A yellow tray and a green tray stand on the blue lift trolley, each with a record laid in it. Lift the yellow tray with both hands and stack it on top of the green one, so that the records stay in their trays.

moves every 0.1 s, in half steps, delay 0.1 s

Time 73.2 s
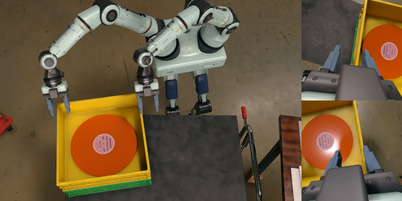C560 R401796405508582443401500486055e451732486 L493796406508582443401500486055e545735486

done
